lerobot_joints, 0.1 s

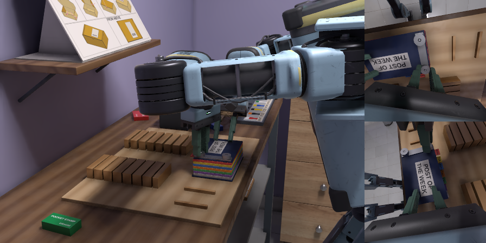R joints 88 50 -90 131 77 -52 -12, 337 -68 929, -1 58 -82, 100 1 0, 32. L joints 103 25 -96 117 82 -85 -109, 368 62 935, 0 0 -100, 36 93 0, 22. Torso joints 468. Base. Camera 73 1080 1357, 31 -90 -31, -95 -32 0
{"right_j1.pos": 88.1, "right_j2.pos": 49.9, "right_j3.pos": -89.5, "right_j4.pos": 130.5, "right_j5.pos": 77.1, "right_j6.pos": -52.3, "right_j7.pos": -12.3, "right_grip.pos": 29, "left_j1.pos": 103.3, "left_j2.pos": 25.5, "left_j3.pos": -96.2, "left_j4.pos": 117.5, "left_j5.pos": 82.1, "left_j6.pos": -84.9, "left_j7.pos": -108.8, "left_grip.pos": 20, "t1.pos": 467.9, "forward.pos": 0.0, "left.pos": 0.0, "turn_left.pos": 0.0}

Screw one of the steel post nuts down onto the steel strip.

{"right_j1.pos": 88.0, "right_j2.pos": 49.7, "right_j3.pos": -89.7, "right_j4.pos": 130.5, "right_j5.pos": 76.6, "right_j6.pos": -52.5, "right_j7.pos": -12.0, "right_grip.pos": 29, "left_j1.pos": 104.9, "left_j2.pos": 25.3, "left_j3.pos": -97.7, "left_j4.pos": 117.5, "left_j5.pos": 82.8, "left_j6.pos": -83.5, "left_j7.pos": -135.7, "left_grip.pos": 12, "t1.pos": 467.5, "forward.pos": 0.0, "left.pos": 0.0, "turn_left.pos": 0.0}
